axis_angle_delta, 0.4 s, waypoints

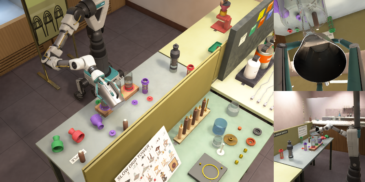R 737 -511 218, 92 -15 -36, 36 68 64, 96, tips 0 -54 199, 48 26 199, -46 28 200. Base. Camera 1649 -1283 1546, -46 50 -73, 74 67 -1

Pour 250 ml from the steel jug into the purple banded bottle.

position: -0.2 0.0 0.4; rotation: -0.24 -0.97 0.00 1.6; gripper: 8.1; thumb: 0.0 3.4 -0.5; index: -4.4 -2.4 -1.0; middle: 4.2 -2.6 -1.0
base: 0.0 -0.1 0.0
